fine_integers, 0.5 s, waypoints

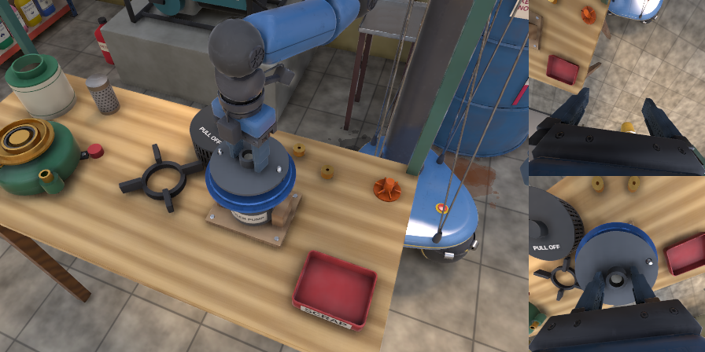R 535 -470 181, 0 0 -100, 49 87 0, 46. L 638 -38 326, 0 0 -100, 0 100 0, 94. Base. Camera 973 -350 716, -59 -13 -80, -15 99 -4
53534,-47033,18117,7963,30364,42,4644,63767,-3807,32643,1,-31411,-6,9400,0,0,0

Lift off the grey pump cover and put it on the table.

53508,-47011,18101,7961,30363,42,0,63740,-3805,32658,1,-31415,-3,9400,-2,0,1
